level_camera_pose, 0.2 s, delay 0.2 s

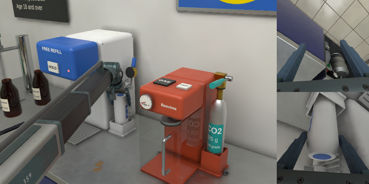R -99 557 1270, 10 86 50, -98 0 20, 74. L -706 590 1055, 0 100 0, -99 0 -11, 80. Camera 712, -1 37 93, 100 3 0
R475639567510586550402500520074 L323647514500600500401500489080

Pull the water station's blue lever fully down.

R475638567510585551402500520080 L323648514500600500401500489080
